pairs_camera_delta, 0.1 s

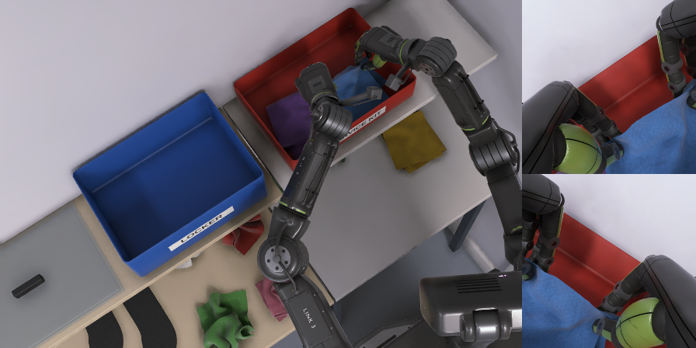R 231 -258 1691, -25 26 93, -66 -75 3, 0, tips 16 35 125, 20 51 126, 8 51 127, -13 47 122, -27 49 109. L 144 -204 1680, 15 2 99, 41 91 -8, 0, tips 15 -38 124, 21 -53 126, 4 -52 126, -12 -47 122, -28 -49 109. Base. Camera 1932, -10 -37 -92

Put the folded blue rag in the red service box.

R: position x=-2 y=-2 z=+6 rotation rx=-0.6 ry=+0.2 rz=+0.0 grip=-1 thumb thumb_x=+3 thumb_y=+36 thumb_z=-17 index index_x=+0 index_y=-18 index_z=-8 middle middle_x=-3 middle_y=-12 middle_z=-6 ring ring_x=+0 ring_y=+1 ring_z=+0 little little_x=+0 little_y=+0 little_z=+0 | L: position x=-2 y=-2 z=+6 rotation rx=-0.4 ry=+0.1 rz=+0.0 thumb thumb_x=+4 thumb_y=-32 thumb_z=-15 index index_x=-2 index_y=+20 index_z=-9 middle middle_x=+1 middle_y=+10 middle_z=-5 ring ring_x=+0 ring_y=-1 ring_z=+0 little little_x=+1 little_y=+0 little_z=+0 | base forward=+0 left=+0 turn_left=+0.0
